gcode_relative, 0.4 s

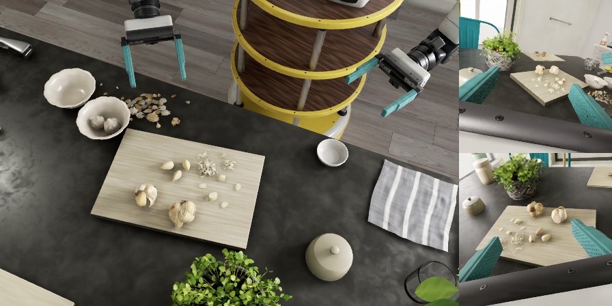R 740 -30 208, 57 69 -45, 77 -64 1, 110. L 456 392 204, 95 -29 -7, -29 -96 -1, 110. Camera 1150 492 951, -41 -30 -86, -62 79 2

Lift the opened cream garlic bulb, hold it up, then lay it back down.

T1 G91 G1 X59.7 Y46.1 Z-29.7 A-5.8 B7.7 C-13.0 S70.0
